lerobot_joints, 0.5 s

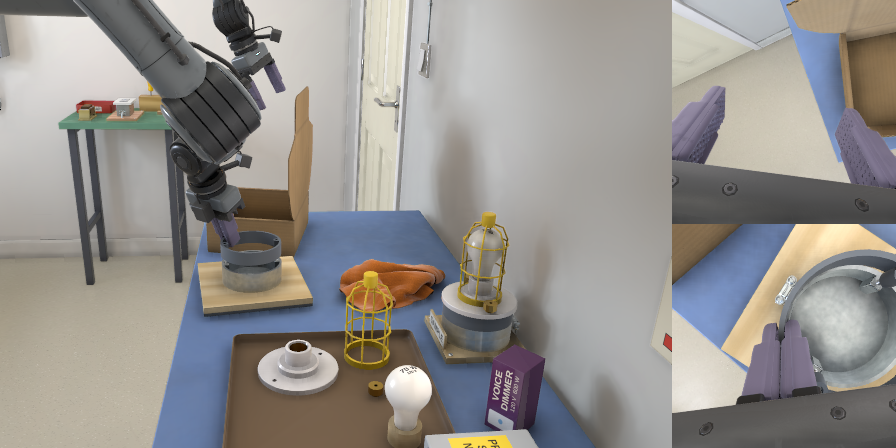R joints 42 12 -105 99 -33 -56 -89, 247 99 97, 23 32 -92, 79 -61 -1, 5. L joints 8 116 -56 127 -15 -16 -106, 325 523 309, 43 9 -90, -48 -82 -31, 94. Torso joints 786. Base. Camera 336 -1039 549, 10 93 -35, 100 -10 3
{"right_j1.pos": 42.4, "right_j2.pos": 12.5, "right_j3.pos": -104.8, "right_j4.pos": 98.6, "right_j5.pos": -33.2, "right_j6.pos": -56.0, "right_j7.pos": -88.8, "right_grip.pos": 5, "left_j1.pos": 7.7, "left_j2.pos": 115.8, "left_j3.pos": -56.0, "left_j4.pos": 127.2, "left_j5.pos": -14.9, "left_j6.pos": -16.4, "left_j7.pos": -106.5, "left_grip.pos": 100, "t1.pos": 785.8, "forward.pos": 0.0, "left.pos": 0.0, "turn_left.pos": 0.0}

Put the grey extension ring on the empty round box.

{"right_j1.pos": 42.5, "right_j2.pos": 12.0, "right_j3.pos": -106.8, "right_j4.pos": 96.8, "right_j5.pos": -30.1, "right_j6.pos": -54.8, "right_j7.pos": -90.1, "right_grip.pos": 0, "left_j1.pos": 7.7, "left_j2.pos": 115.8, "left_j3.pos": -56.0, "left_j4.pos": 127.2, "left_j5.pos": -14.9, "left_j6.pos": -16.4, "left_j7.pos": -106.5, "left_grip.pos": 100, "t1.pos": 785.8, "forward.pos": -0.1, "left.pos": 0.2, "turn_left.pos": 0.0}
